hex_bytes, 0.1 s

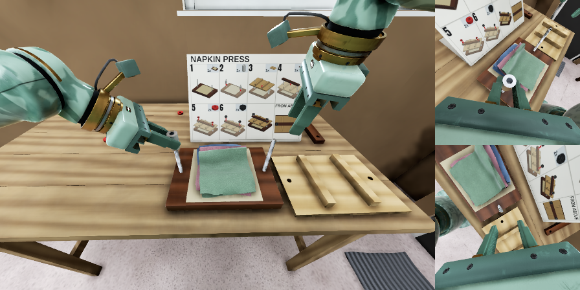R 161 158 257, -3 98 20, 25 -19 95, 42. L -105 213 259, 61 71 34, 47 1 -88, 22. Base. Head -3 41. Camera 358, 0 66 75, 100 0 0

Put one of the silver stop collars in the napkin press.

8008008008008008009D37E180781A800800800FFF800800800800800
